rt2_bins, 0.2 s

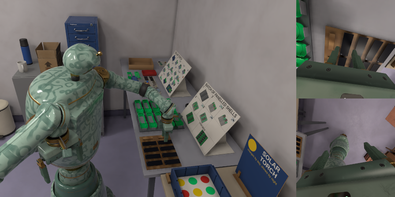R 238 -364 317, 1 1 -100, -43 -90 -1, 110. L 497 201 55, 0 1 -100, 42 -91 -1, 40. Base. Camera 601 -789 895, -19 84 -51, 97 25 6

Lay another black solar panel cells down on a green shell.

0 128 128 128 128 128 128 0 128 129 128 128 128 128 161 128 128 128
